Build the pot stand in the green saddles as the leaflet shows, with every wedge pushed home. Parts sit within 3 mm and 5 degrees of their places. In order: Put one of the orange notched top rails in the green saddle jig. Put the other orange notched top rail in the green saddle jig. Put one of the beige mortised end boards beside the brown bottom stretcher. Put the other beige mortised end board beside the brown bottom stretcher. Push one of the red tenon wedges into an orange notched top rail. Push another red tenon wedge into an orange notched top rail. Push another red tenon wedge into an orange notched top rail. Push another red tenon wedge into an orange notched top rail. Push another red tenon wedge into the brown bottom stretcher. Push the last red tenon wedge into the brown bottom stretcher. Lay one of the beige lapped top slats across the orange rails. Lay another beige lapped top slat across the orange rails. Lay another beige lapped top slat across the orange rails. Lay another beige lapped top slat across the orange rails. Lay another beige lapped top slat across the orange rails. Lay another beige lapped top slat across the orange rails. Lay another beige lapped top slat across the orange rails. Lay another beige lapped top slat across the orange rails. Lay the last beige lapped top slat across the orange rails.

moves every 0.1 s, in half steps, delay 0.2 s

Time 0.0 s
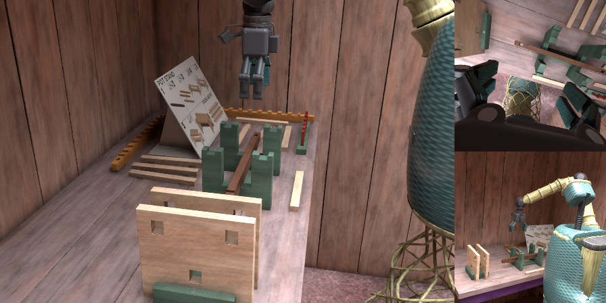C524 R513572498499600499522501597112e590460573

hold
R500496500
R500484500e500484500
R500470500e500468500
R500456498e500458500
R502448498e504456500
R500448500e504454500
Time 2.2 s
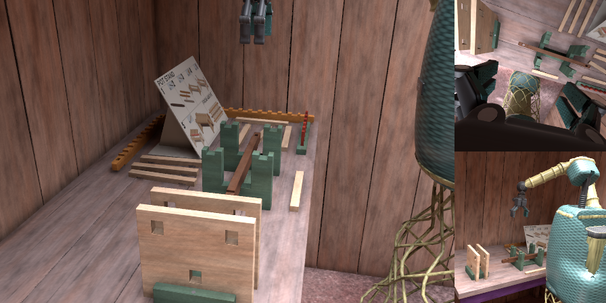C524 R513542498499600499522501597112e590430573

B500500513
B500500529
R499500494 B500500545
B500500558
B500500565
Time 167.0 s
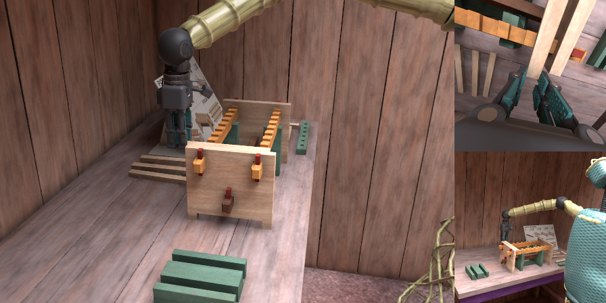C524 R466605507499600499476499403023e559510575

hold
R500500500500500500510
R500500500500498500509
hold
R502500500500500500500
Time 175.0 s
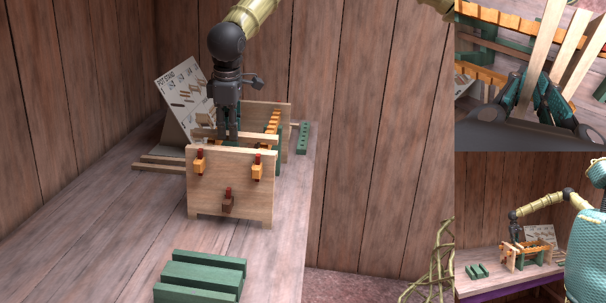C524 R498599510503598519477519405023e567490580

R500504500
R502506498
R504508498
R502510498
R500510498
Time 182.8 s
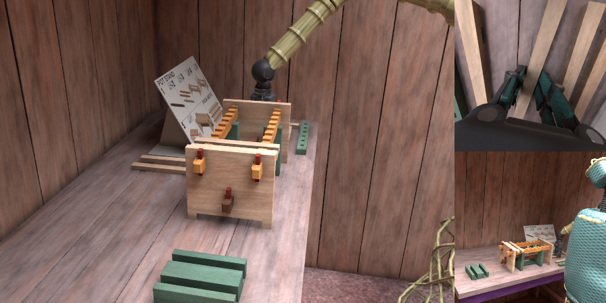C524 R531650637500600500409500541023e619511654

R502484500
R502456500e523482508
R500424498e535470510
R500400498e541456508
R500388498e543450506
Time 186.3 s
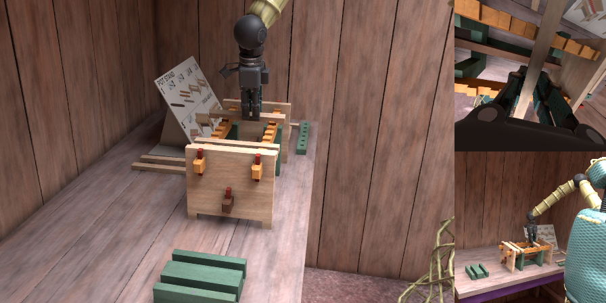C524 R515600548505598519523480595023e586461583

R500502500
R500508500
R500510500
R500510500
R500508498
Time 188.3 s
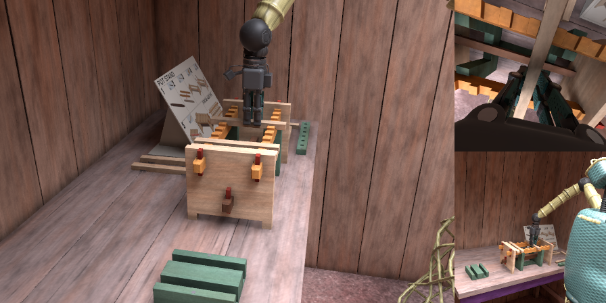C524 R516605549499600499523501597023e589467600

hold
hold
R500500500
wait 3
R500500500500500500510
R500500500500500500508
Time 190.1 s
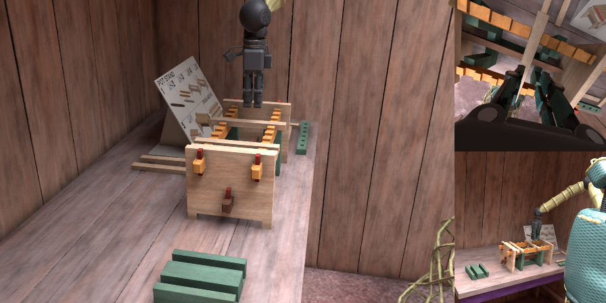C524 R516591555499600499514501599031e598463608

R496506603502462500500e533538569
R496514603500460500500e533542565
R496518601500462500500e530544559
R494522603502462500500e528546555
R496526603502462500500e525546552
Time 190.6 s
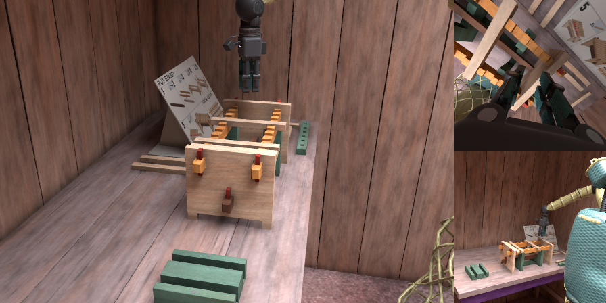C524 R514590586500600499475501597031e610474631

R496528601502462500500e525546548
R496530601500460500500
R496532603500460500500
R496536603502462502500
R494536603502462502500e518550534
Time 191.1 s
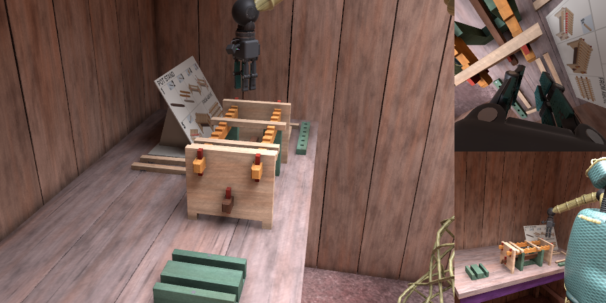C524 R513597611500600499445501584031e615485642

R494538601500462502500e515554533
R496542601500462500500e511550527
R496546599502462500500e506548521
R495552593502464502500e500552518
R497562591502466502500e498556516
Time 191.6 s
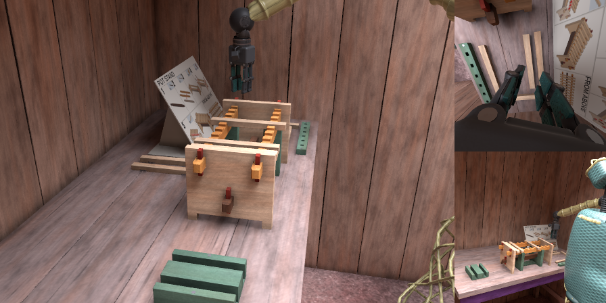C524 R512608642500600499417501556031e619501651

R497572585500468502500
R495580571500472502500
R498592557502478502500
R498592538502484502500
R498578520502490502500e479548496
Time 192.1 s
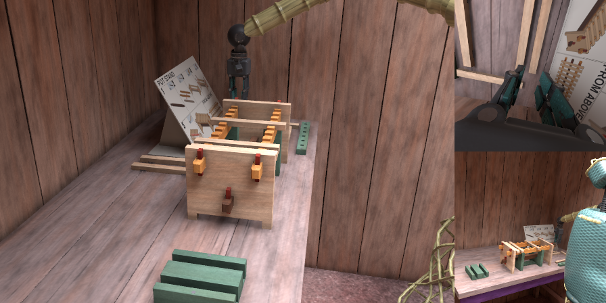C524 R511628665500600499404500530031e616517654

R497556506e488536497
R500528498
hold
hold
hold
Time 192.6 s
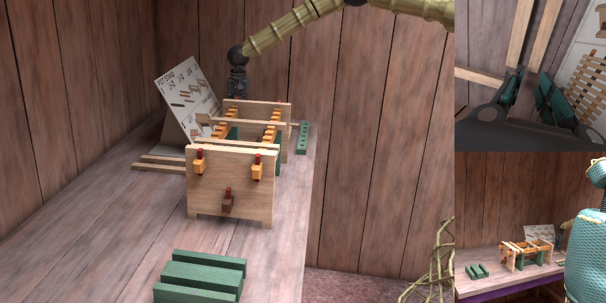C524 R510644670500600500403500524031e613525653

hold
R500516498
R500530498
R500534498
R500528500
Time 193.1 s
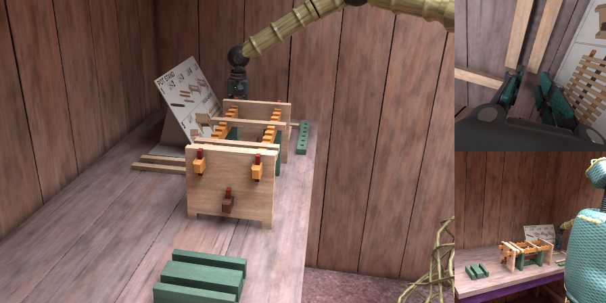C524 R510644670499600500403499524031e612525653

R502518498
R500504498
R500498498
hold
hold
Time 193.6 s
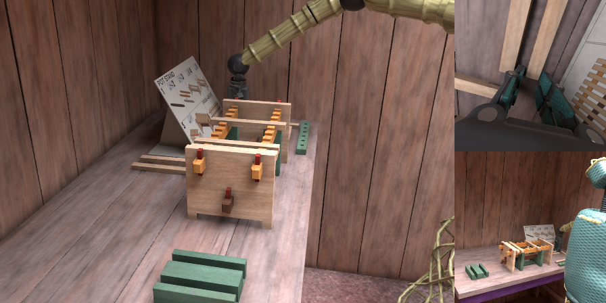C524 R510651670499600500403499524031e610529652

hold
R500498498500500500469
hold
hold
hold
hold
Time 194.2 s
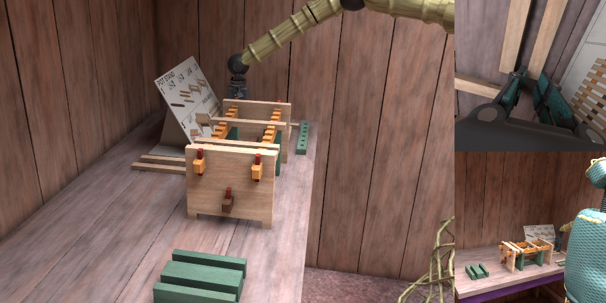C524 R510651670499600500403499524023e610529652

hold
R500482500
R500454500
R500424498e523462510
R502400498e529452511
R500386498e531450511
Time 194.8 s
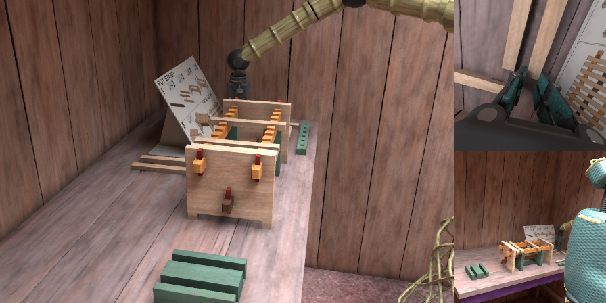C524 R510642670499600501403499524023e613524653

R500384498
R497386494500498498500
R497386490500494500500
R494386481500490500500e522454500
R491388473500486500500e518460498
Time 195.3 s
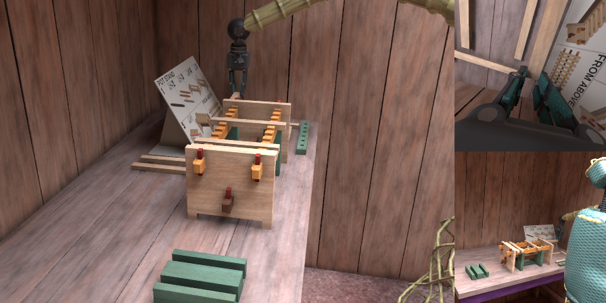C524 R510612669499600501402498522023e621509655

R486396459500478502500
R480408446498470502500
R477426436498466502500
R477448430500462504500
R479470430501462506500e495492494
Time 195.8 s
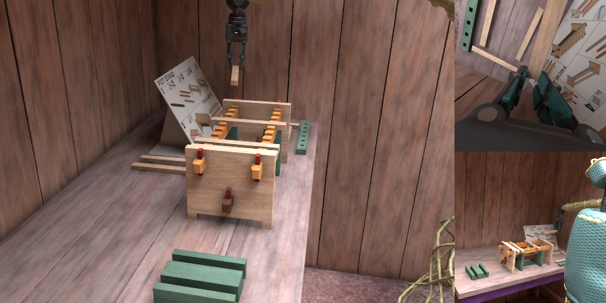C524 R506586657496600500400496499023e624498653

R479484432499462506500
R479492434496462504500
R477496430496460504500
R477498428496462504500
R479500430496462504500e481508492
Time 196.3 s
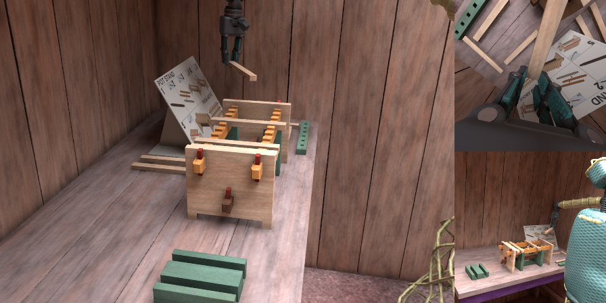C524 R500582639492600498407492463023e621496651

R479502432496462504500e481512494
R479504432496462504500
R479504430496462504500
R479506428494462505500
R479506430494460505500
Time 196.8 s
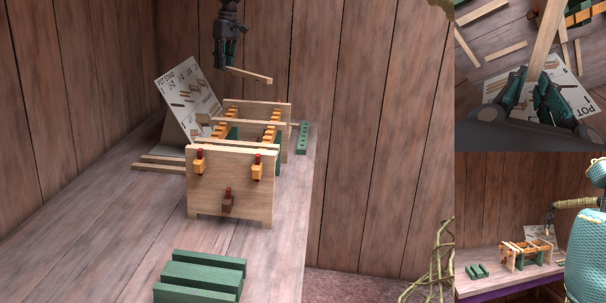C524 R495583622490599493424488436023e616498648

R479510432496462502500e473518487
R479516432494462503500
R479522430494462503500
R479530432494462503500
R481542434494462503500
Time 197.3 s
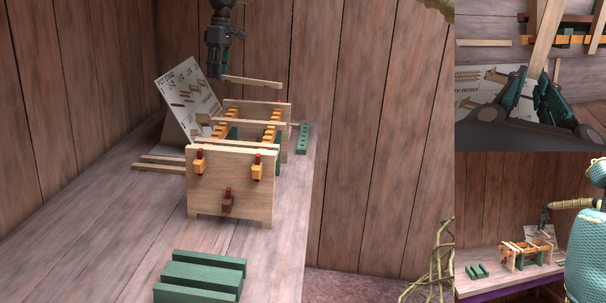C524 R489587602491598485456482412023e606502643

R484552445496470502500
R491558467496482502500
R496544484498492500500e486530497
hold
R502502498
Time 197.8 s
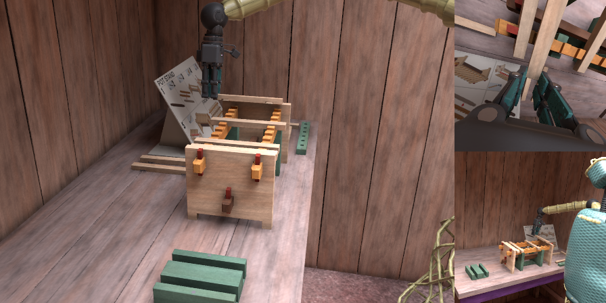C524 R485599590494598480477479405023e598508638

hold
hold
hold
hold
R504502500
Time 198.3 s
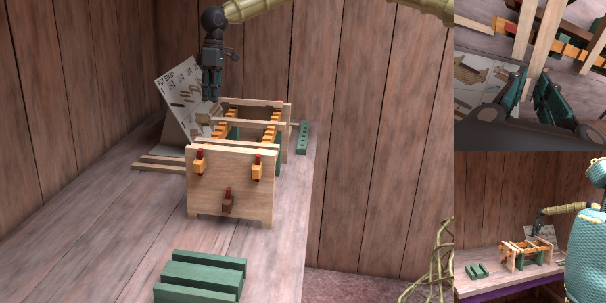C524 R485600590494598480477479405023e597510639

R506506497
R506508495
R504510498
R502510500
R502506502
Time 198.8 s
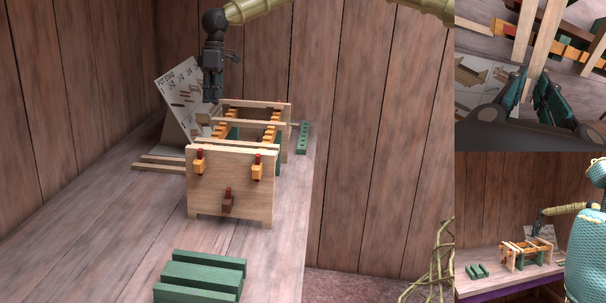C524 R486602589494598480477479405023e598510639

R502502504
R502502502510500497500
R500506496522500496500
R499506492526498495500
R499506492525498493500
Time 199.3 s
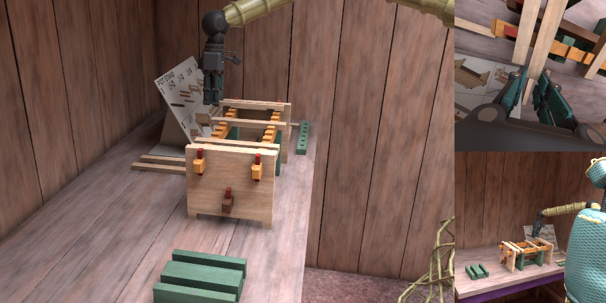C524 R486604590495599487476486404023e595509636

R499504494518500496500
hold
hold
hold
hold
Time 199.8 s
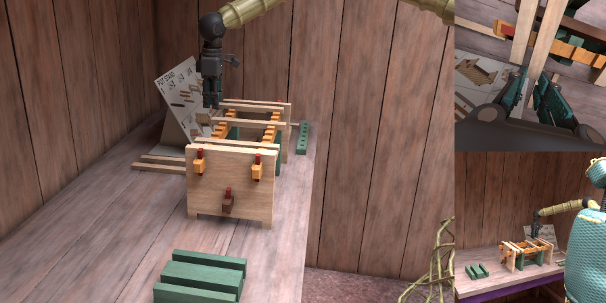C524 R486605589498600500476499403023e591504631

hold
R502500496
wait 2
R500500496500500500510
R500500496500500500509
hold
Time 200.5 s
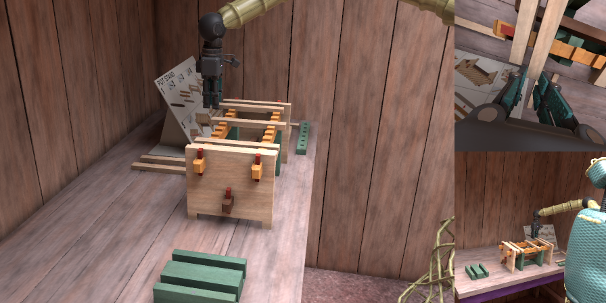C524 R486605589498600500477499403028e591504630

hold
hold
R490498503
R474498505
R469500493
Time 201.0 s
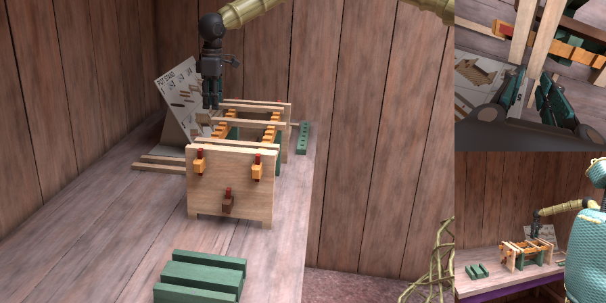C524 R485605589498600500477499403032e590505630

R477500476e480510482
R493498471
R508498477
R517498486
R521500492
